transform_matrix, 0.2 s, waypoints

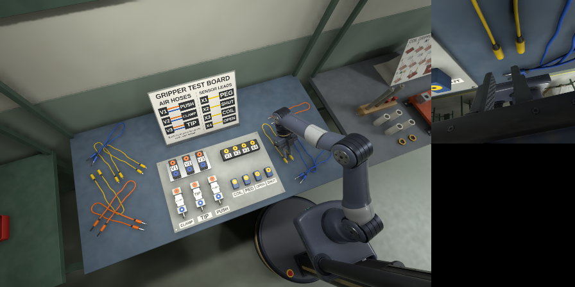R 458 97 63, -63 -10 -77, 16 -99 0, 25. Base. Camera 241 605 1086, 35 -16 -92, -34 -94 3
matrix: 0.763 0.161 -0.626 0.458 0.123 -0.987 -0.104 0.097 -0.635 0.002 -0.773 0.063; gripper: 0.025
base: 0.000 0.000 0.000

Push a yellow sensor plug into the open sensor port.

matrix: 0.765 0.153 -0.626 0.463 0.120 -0.988 -0.095 0.099 -0.633 -0.003 -0.774 0.056
